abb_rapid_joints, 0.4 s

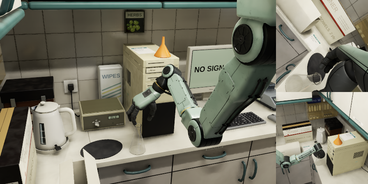R joints 47 23 92 39 -102 -88, 547 -310 180, 20 -17 -97, 65 76 0, 60, tips 19 17 149, 31 95 150, 8 96 150, -14 48 80. Torso joints 791. Camera 60 656 758, 43 -82 -38, -88 -47 1
MoveAbsJ [46.6,23.2,92.0,39.3,-101.8,-88.3], vmax, fine, tool0;
g_MoveTo 59.8;
Set_thumb [19.0,16.7,148.5];
Set_index [30.7,95.3,149.8];
Set_middle [8.2,95.9,149.6];
Set_ring [-13.5,48.4,79.8];
Set_torso [790.6];

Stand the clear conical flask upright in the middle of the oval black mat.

MoveAbsJ [45.4,22.7,91.6,39.1,-100.3,-88.0], vmax, fine, tool0;
g_MoveTo 59.6;
Set_thumb [18.9,16.7,148.8];
Set_index [30.8,95.2,149.9];
Set_middle [8.1,95.3,149.8];
Set_ring [-13.5,48.3,80.2];
